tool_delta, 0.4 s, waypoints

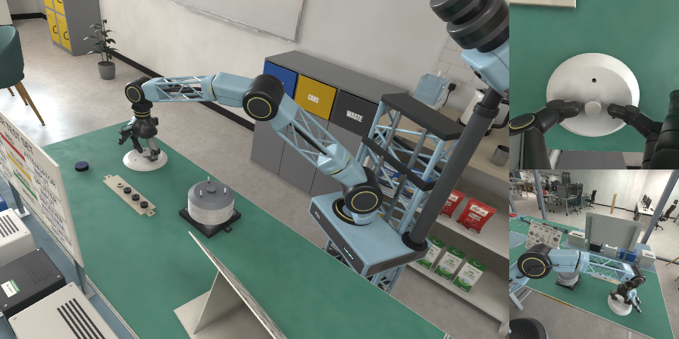R -350 807 1183, 0 100 0, -75 0 66, 42, tips 0 -34 158, 30 124 157, 0 31 160, -30 125 157. Base. Camera 826, 7 57 82, 99 -12 0

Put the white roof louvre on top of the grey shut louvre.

R500500503500500500477t500509500i500500500m500490500r500500500 B500500500
